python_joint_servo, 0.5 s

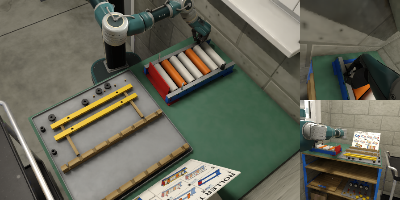R joints 85 -1 -93 101 52 -64 56, 409 277 80, 3 2 -100, 59 80 4, 8, tips 16 30 124, 16 61 126, 6 45 63, -10 43 56, -22 42 50. Torso joints 635. Base. Camera 1122 -354 1013, -45 25 -86, 40 91 5
arm.servo_j([1.475, -0.024, -1.616, 1.754, 0.909, -1.125, 0.980])
arm.gripper.move(0.008)
arm.move_thumb(0.016, 0.030, 0.124)
arm.move_index(0.016, 0.061, 0.126)
arm.move_middle(0.006, 0.045, 0.063)
arm.move_ring(-0.010, 0.043, 0.056)
arm.move_little(-0.022, 0.042, 0.050)
torso.move(0.635)
base.move(0.000, 0.000, 0.000)

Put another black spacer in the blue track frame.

arm.servo_j([1.479, -0.023, -1.616, 1.760, 0.907, -1.129, 0.979])
arm.gripper.move(0.015)
arm.move_thumb(0.015, 0.026, 0.124)
arm.move_index(0.015, 0.068, 0.125)
arm.move_middle(0.006, 0.043, 0.070)
arm.move_ring(-0.010, 0.040, 0.062)
arm.move_little(-0.022, 0.039, 0.057)
